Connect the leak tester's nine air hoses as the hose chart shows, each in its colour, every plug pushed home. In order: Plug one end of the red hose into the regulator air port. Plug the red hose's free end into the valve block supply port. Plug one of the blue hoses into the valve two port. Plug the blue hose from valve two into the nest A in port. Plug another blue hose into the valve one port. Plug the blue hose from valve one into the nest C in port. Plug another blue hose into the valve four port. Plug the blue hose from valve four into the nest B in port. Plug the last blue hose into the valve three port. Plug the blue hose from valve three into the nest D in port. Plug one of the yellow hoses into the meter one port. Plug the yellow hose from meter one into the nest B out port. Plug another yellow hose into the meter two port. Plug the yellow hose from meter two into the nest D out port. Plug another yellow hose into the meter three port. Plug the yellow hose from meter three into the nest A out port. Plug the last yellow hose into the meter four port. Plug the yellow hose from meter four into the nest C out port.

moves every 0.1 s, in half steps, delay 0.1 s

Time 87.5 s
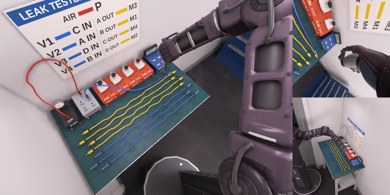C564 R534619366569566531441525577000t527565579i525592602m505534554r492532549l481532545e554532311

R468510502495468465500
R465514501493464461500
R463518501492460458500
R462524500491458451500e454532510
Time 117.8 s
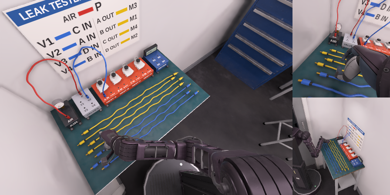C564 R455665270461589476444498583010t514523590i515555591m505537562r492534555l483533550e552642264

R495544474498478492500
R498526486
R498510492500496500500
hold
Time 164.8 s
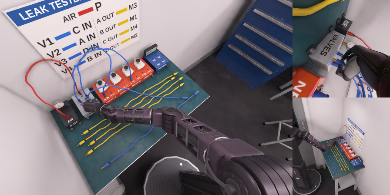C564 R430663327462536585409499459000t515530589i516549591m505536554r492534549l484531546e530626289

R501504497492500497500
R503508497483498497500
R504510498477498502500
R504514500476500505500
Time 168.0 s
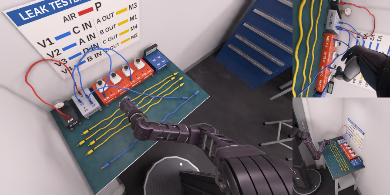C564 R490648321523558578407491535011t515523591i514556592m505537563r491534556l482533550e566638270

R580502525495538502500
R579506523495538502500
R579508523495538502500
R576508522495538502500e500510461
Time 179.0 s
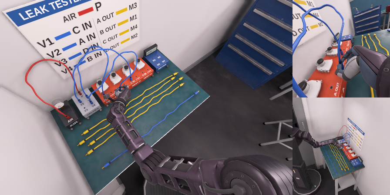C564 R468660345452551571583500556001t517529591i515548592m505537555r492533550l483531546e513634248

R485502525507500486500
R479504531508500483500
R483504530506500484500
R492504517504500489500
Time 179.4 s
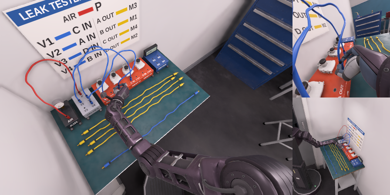C564 R465661350456552574582490556001t517529590i515548592m505537555r492533550l483531546e510631257

R497504503
R501508497
R501512497
R501510497
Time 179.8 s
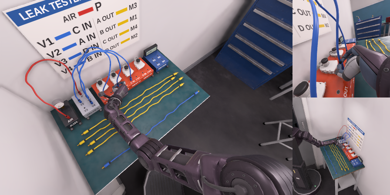C564 R465662352458552574582486556001t516529590i515548591m505537555r492533550l483531546e510631259

hold
hold
hold
hold
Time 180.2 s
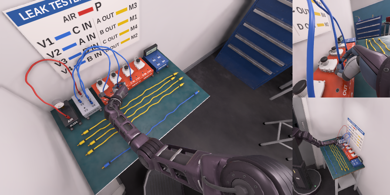C564 R464663352458552574582486556001t517529590i515548591m505537555r492533550l483531546e510631259

hold
hold
hold
hold
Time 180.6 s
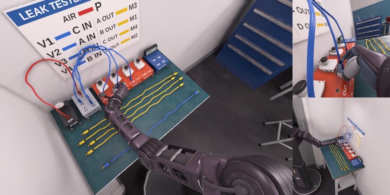C564 R465663352458552574582486556001t517529590i515548591m505537555r492533550l483531546e510631259

hold
R497510497505500491500
R494516496511500482500
R496522495511500482500
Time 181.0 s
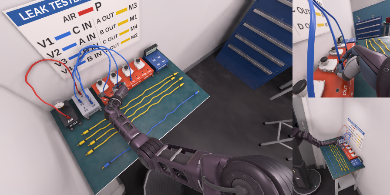C564 R464664352459552575582484555001t517529590i515548591m505537555r492533550l483531546e510630260

R498522496509500487500
R500524496507500490500
R498522496503498492500
R498520496
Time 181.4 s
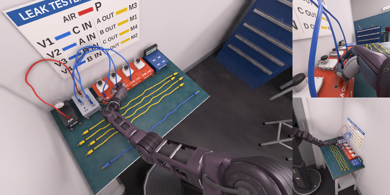C564 R464666352465549580580471553000t519530589i516548591m505537555r492533550l483531546e508628265

hold
hold
R498508496t499516490i504483489l500500501
R498502492t499506497i501493497l500500501
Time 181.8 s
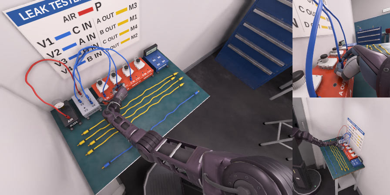C564 R464667352465550579579470554000t520530589i515548591m505537555r492533550l483531546e508628266

R507494473t500499500i500501500l501500500
R519484450499498498500t500497500i500502500l500500499
R534468430498492496500t500495500i500503499
R545452420498484495500t498494501i500505500m500500503r500500502l500500501
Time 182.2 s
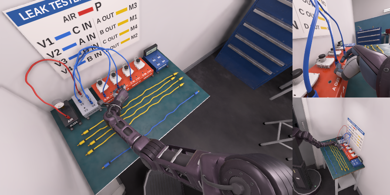C564 R467664343463552577577469557004t520528589i515551591m505537555r492533550l483531546e515635252

R544450418496476491500t496496501i499505500m500500505r500500502e575538404
R535454418495472489500m500500505l500501503e588532433
R518460419495468489500t497499500m500500504r500500502e593526462
R505466421494466487500e587520484
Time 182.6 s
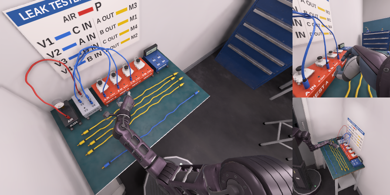C564 R474654326453558567562467572010t516524590i514555591m505537561r492533552l482532548e532642237

R498474424492466488500t499500500m500500502r500500502e580514501
R495478427492466488500r500500502l500501501e576510516
R493484433492464488500e571508531
R492490435492464486500t499500500e566504544
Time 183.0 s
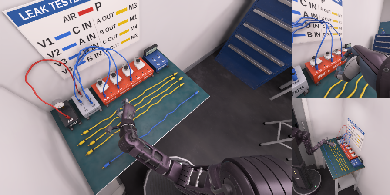C564 R472650311444566551539467586010t515524590i514556591m505537562r492533555l482532550e548645239

R493494437492464486500e558500546
R493498437492464488500e547496531
R494500439492464488500e538496520
R492502440492464486500e532496516
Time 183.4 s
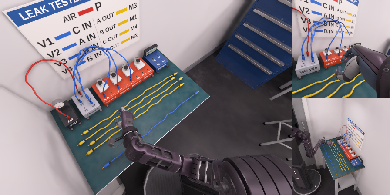C564 R471650297440573532513470594010t514524590i514556591m505537562r492533555l482533550e558644246

R493506442492466486500e526496519
R492508444492466488500
R493508446492464488500
R493510446492464488500
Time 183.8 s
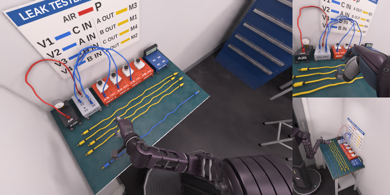C564 R469651285442580513487475596010t514524590i514556591m505537562r492533555l482533550e563643250

R493512446492466486500
R492514444492466486500
R490516445491466489500e506492541
R490518445491466489500e502490552
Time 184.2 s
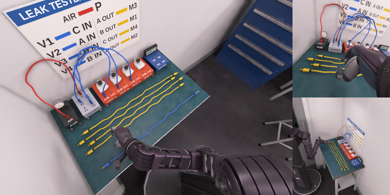C564 R468654274448585496464482592010t514524590i514556591m505537562r492533555l482533550e564643254

R491522447492466486500
R491528447492466486500
R491542447492466488500
R492552449492468488500
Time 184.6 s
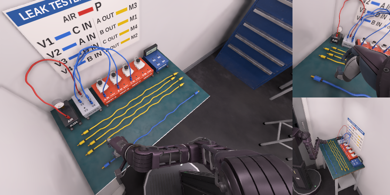C564 R466660263459589479442492581010t514524590i514556591m505537562r492533555l482533550e564641262

R493554457493472490500
R494548468495478494500
R495530480497488497500
hold
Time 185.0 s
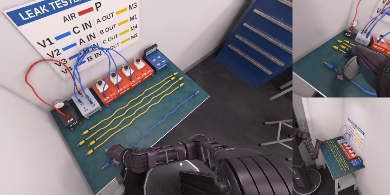C564 R465671254469590469427499569010t514524590i514556591m505537562r492533555l482533550e563640265

hold
hold
hold
R491512491499500498500
R482524484
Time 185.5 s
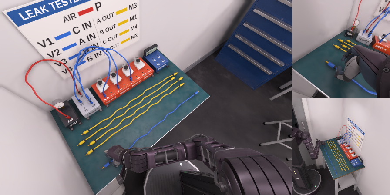C564 R465672254470590468427500568010t514524590i514556591m505537562r492533555l482533550e562641265

R477532480
R478534481e479504488
R487536486
R493530494502500499500
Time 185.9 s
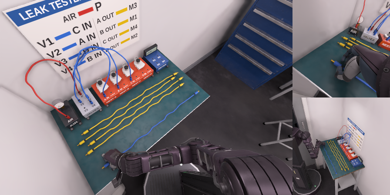C564 R461678250470590468427500568010t514524590i514556591m505537562r492533555l482533550e558642262

R498518496
hold
hold
hold
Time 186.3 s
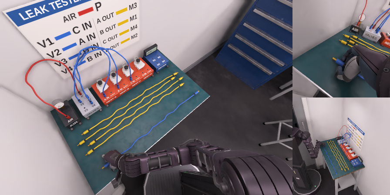C564 R460681250471590468427500568010t514524590i514556591m505537562r492533555l482533550e557642261

R499504498t500504500i500495500
R499506498
hold
Ri501496500
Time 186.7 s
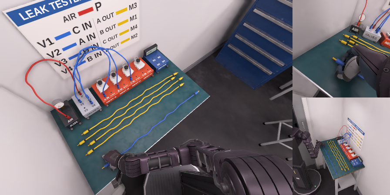C564 R460682250470590468427500568006t515526590i515552591m505537562r492533555l482533550e557642261

R500506500i501496501
Rt500498500i500500501
Rt500506497i501494496m500500499l500500499
Rt501515492i502487491m500500497r500500498l500500498
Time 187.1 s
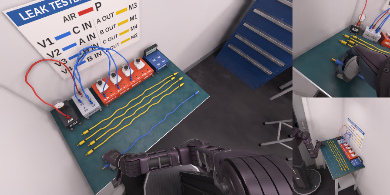C564 R460682250470590468427500568004t515526590i516550591m505537562r492533555l482533550e557642261

Rt502521488i504482487l501500498
Rm500500497r500500497l501501498
Rt502520489i503482488m500500497l501501498
Rr500500498
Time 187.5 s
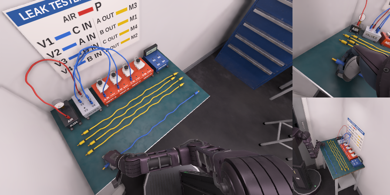C564 R460682250470590468427500568001t515529588i516548590m506537558r492533552l483533547e557642261

Rm500500497r500500498l500500498
Rt503519489r500500498l500500498
hold
Rm500500498r500500498l500500498
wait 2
Rm500500498r500501499l502498503
hold
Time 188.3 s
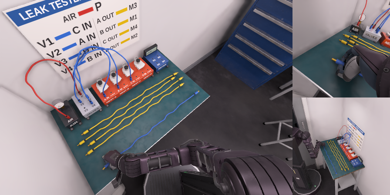C564 R460682250470590468427500568001t515529589i516548590m506537554r492533549l482533544e558642261

hold
hold
hold
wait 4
R500476500
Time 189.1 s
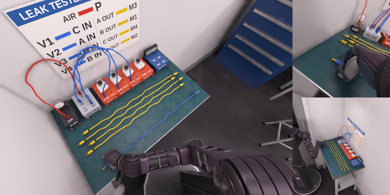C564 R460682250470590468427500568000t515529589i516548590m506537553r492534548l484531546e557642261

R497446503501496497500
R486430517505484496500
R477430532510474493500
R473438541514468492500
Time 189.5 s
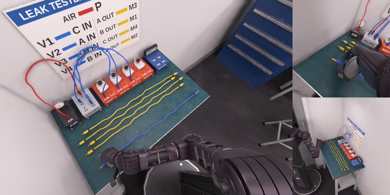C564 R459671253475591469422500563000t514530589i516548591m506537553r492534548l484531546e555641266

R469448543516466493500
R469458543518466492500
R468464545521468493500
R466470546523470494500
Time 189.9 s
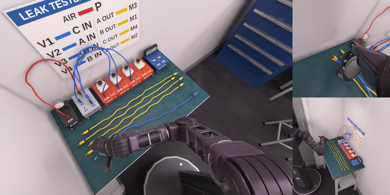C564 R453661262487596476409498542000t514530589i516548591m506537553r492534548l484531546e545633282

R467476548526472495500
R467480548526476495500
R467482548529476496500
R466484551530476497500
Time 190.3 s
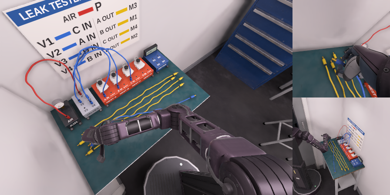C564 R446656273495600493403496523000t514530589i516548591m506537553r492534548l484531546e536624292

R468488550530478499500
R467490548530480499500
R467492548532480498500
R467494548532480498500
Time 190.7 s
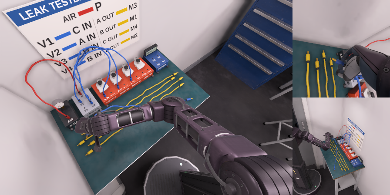C564 R438654287496598517400495504000t514530589i516548591m506537553r492534548l484531546e528616297

R469494547533480500500
R470494549533482500500
R471498546533482500500
R472500546534482502500
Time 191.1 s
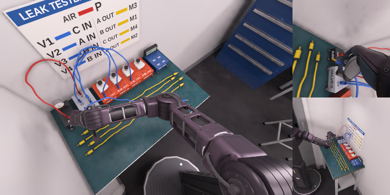C564 R431653298492592539401496489000t514530589i516548591m506537553r492534548l484531546e523612298

R475502547536484501500
R475504547537486503500
R478508543537488505500
R483514539537492505500
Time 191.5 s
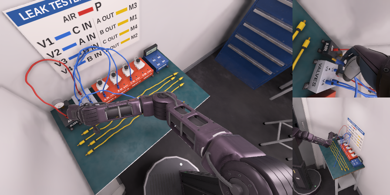C564 R426654308486580558402499478000t515530589i516548591m506537553r492534548l484531546e520611298

R486516537536496508500
R489520534537498509500
R492524530535500508500
R495522522527500507500
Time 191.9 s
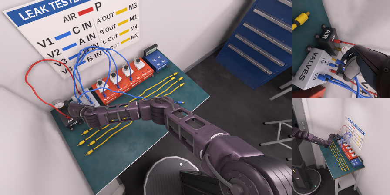C564 R422658318481559579403501476000t515530589i516548591m506537553r492534548l484531547e518616293

R497514517522500505500
R500506509513500505500
R501502502
hold
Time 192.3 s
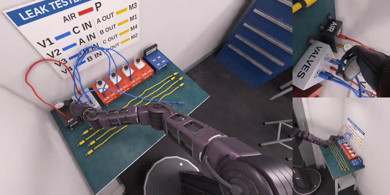C564 R422660320479550584403500476000t515530589i515548591m506537553r492534548l483531547e518618291

hold
hold
hold
hold
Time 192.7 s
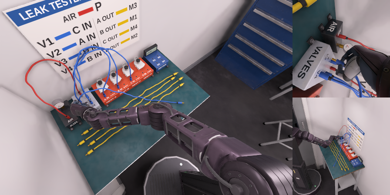C564 R422660320479550584403500476000t515530589i515548591m506537553r492534548l483531547e518618290

R504498498
hold
hold
hold
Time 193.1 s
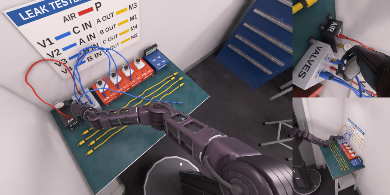C564 R422660320479550584403500476000t515530589i515548591m506537553r492534548l484531547e518618291

hold
hold
hold
hold
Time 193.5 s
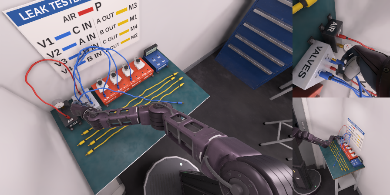C564 R422660320479550584403500476000t515530589i515548591m506537553r492534548l483531546e518618291

hold
hold
hold
hold
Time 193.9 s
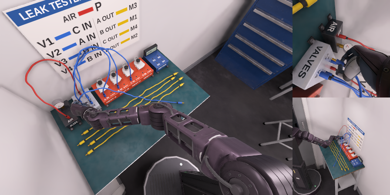C564 R422660320479550584403500476000t515530589i515548591m506537553r492534548l483531547e518618291

hold
hold
hold
hold
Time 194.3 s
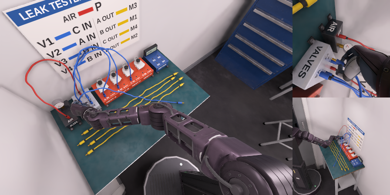C564 R422660320479550584403500476000t515530589i515548591m506537553r492534548l484531547e518618291

hold
hold
hold
hold
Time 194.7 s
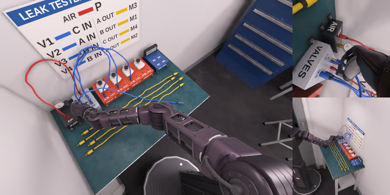C564 R422660320479550584403500476000t515530589i515548591m506537553r492534548l483531547e518618291

hold
hold
hold
hold
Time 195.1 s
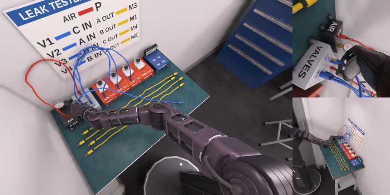C564 R422660320479550584403500476000t515530589i515548591m506537553r492534548l483531547e518618291

hold
hold
hold
hold
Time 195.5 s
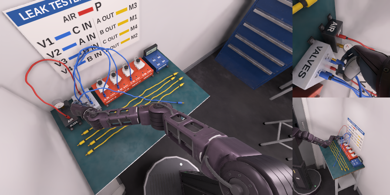C564 R422660320479550584403500476000t515530589i515548591m506537553r492534548l484531547e518618291

hold
hold
hold
hold
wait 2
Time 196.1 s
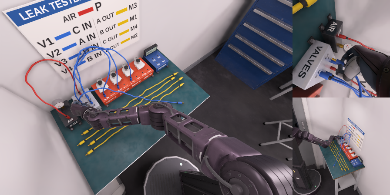C564 R422660320479550584403500476000t515530589i515548591m506537553r492534548l483531547e518618291

hold
hold
hold
hold
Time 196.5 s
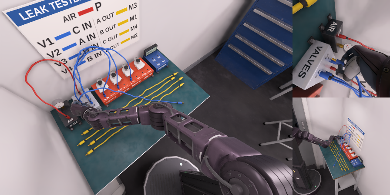C564 R422660320479550584403500476000t515530589i515548591m506537553r492534548l484531547e518618291

hold
hold
hold
hold
